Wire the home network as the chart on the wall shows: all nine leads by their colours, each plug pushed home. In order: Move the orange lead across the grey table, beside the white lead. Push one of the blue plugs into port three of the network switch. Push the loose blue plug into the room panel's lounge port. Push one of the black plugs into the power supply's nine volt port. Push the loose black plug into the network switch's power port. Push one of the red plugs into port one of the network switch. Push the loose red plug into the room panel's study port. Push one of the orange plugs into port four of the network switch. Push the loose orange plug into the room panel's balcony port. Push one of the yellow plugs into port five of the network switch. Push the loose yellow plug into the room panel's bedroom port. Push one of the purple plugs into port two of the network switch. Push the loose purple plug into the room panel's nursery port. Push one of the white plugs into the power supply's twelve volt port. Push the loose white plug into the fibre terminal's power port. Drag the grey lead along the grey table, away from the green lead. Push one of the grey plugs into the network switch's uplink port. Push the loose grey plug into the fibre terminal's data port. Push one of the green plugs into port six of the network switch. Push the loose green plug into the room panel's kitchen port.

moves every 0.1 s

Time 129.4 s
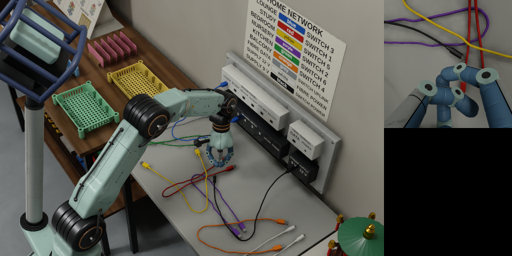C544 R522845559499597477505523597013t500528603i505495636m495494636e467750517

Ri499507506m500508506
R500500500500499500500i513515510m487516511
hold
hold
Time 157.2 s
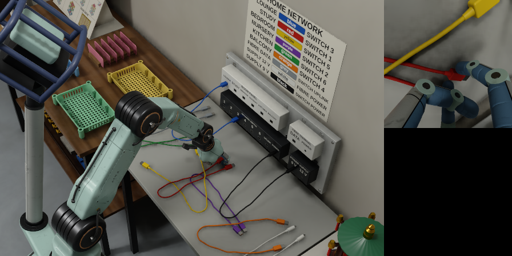C544 R522861577529591529565459564030t500528602i517510647m482510647e462744514

Ri480489490m520488489
Ri480489488m520488488
Ri477491485m523491485
Ri478494486m523494487
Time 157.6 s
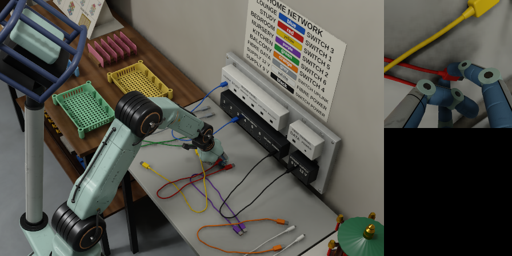C544 R522861577529591529565459564020t500528602i512500643m487501644e462744514

Ri478497487m522496487
Rm522497488
hold
hold
R499489500
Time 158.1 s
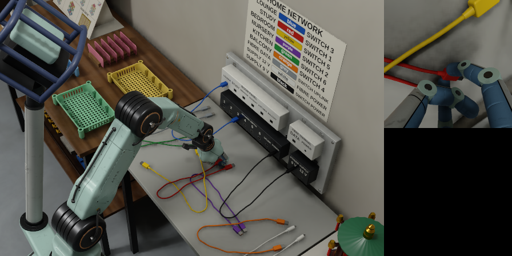C544 R522861577529591529565459564020t500528602i512499643m487501644e462744514

R498477500500501500500
R498465500500502500500
R498457500500503500500
R497452501500503500500
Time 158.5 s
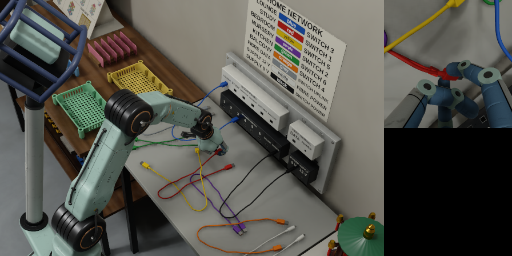C544 R521845577530591528567459562020t500528602i512499643m487501644e456738508

R497451502500503500500
R496450504500504499500
R496450507500504499500
R494451513501504498500
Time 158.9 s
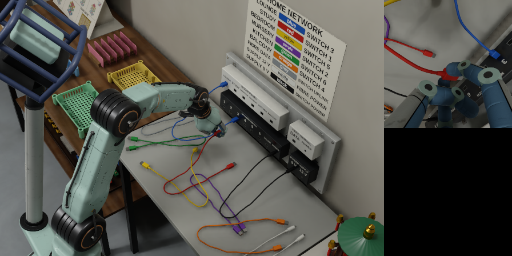C544 R519825579532591527570458558020t500528602i512499643m487501644e449732502

R492460520501505498500
R490483530501506498500
R489508539501506497500
R492525542501505497500
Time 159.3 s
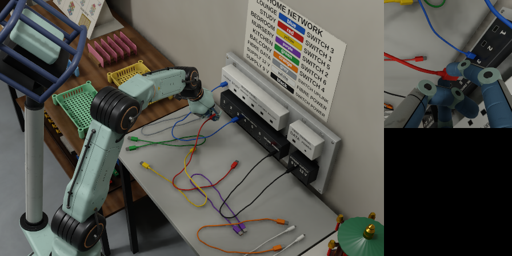C544 R515818594539589525573454551020t500528602i512499643m487501644e448734506

R496531540501503498500
R502532539501501498500
R506530540501501499500
R508526538
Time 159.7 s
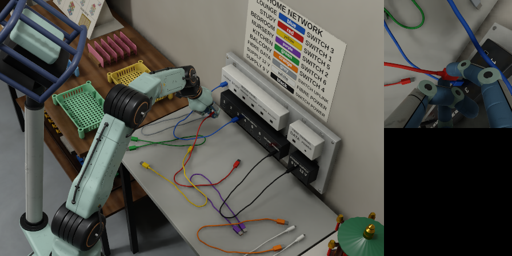C544 R516831611541588524574453548019t500528602i512499643m487501644e453744522

R508521535
R506514527
R503509519
R501505510
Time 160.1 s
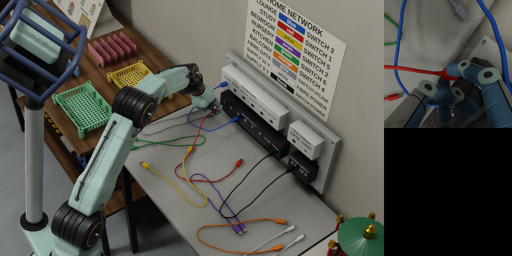C544 R518837622541588524574453549020t500528602i512499643m487501644e456755533

hold
hold
hold
hold
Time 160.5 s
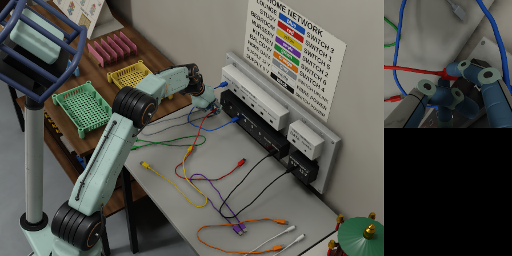C544 R518837622541588525573452548020t500528602i512499643m487501644e456755533

hold
hold
hold
hold
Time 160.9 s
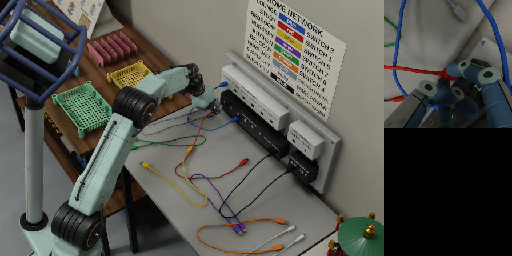C544 R518837622541588525573452548020t500528602i512499643m487501644e456755533

hold
hold
hold
hold
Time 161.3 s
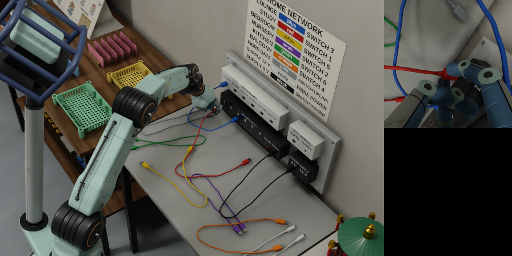C544 R518837622541588525573452548020t500528602i512499643m487501644e456755533

hold
hold
hold
hold
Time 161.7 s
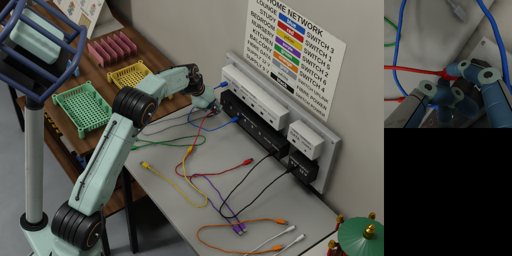C544 R518837622541588525573452548019t500528602i512499643m487501644e456755533

hold
hold
hold
hold
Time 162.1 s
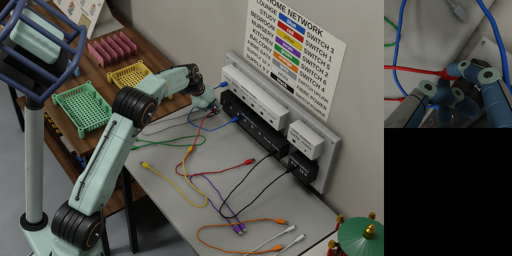C544 R518837622541588525573452548020t500528602i512499643m487501644e456755533

hold
hold
hold
hold
R501500501
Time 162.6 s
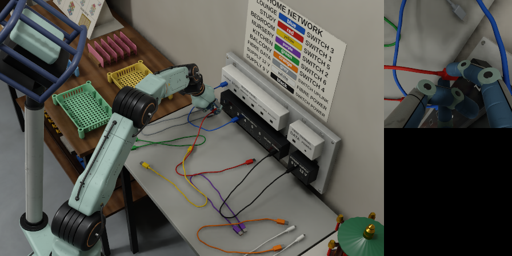C544 R518837622541588525573452548020t500528602i512499643m487501644e456755533

R503500502499501499500
R504500502
R504499503499501499500
R504499503499501499500
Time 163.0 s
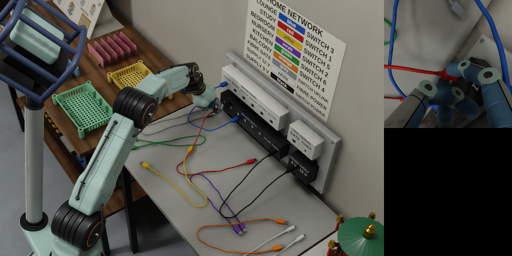C544 R520837623543587523573451548020t500528602i512499643m487501644e456757534

R504499503499501499500
R504499502
R505500502
R505500503
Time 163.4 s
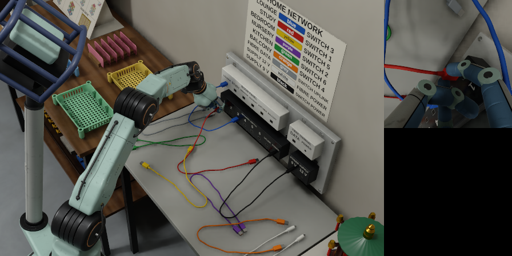C544 R521837624544587523573450548020t500528602i512499643m487501644e457758535

R505500503
R504499502502501497500
R504498501505501492500
R503498501507500489500
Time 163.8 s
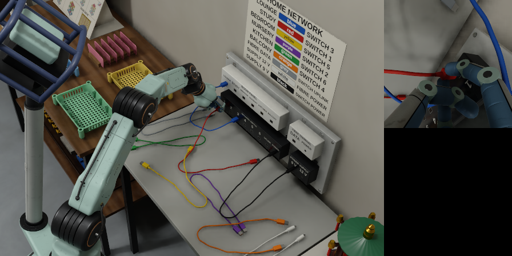C544 R523836624552581526568442544020t500528602i512497642m487499644e456757535

R502500502508499488500
R502500503506499492500
R503500503503500496500
R505500504
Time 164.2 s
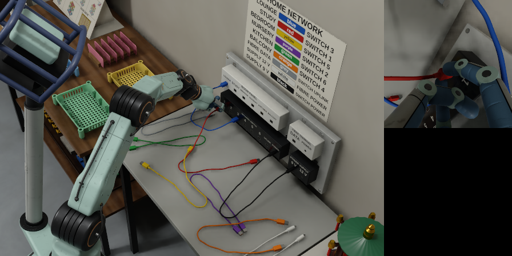C544 R523836625560573532562432540021t500528602i511495641m486497643e454754533

R507500505
R508500505
R507500504
R508501505
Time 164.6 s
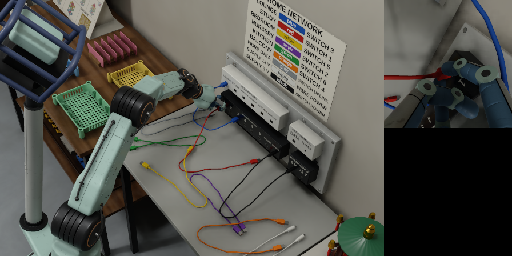C544 R525836626560573532561432540021t500528602i511493640m486495642e455756534

R508501505
R507502504
R507501504
R507501505
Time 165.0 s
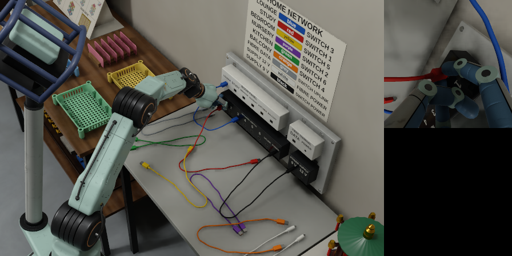C544 R527836628561573532561432540021t500528602i511493640m486495642e456757535

R507501504
R508501504
hold
R501502500
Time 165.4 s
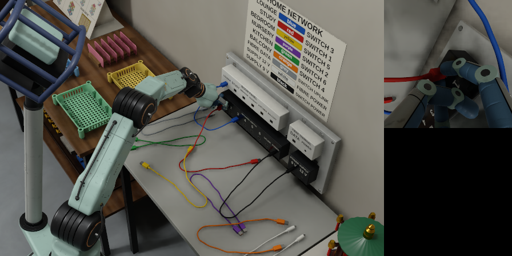C544 R527836628561573532561431540022t500528602i511492639m486494641e456758536

hold
hold
hold
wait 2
R501501499
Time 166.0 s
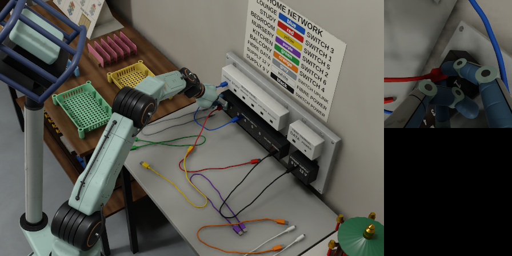C544 R527836628561573532561431540022t500528602i511493640m486495642e456757535

R499501498
R499501498
hold
hold
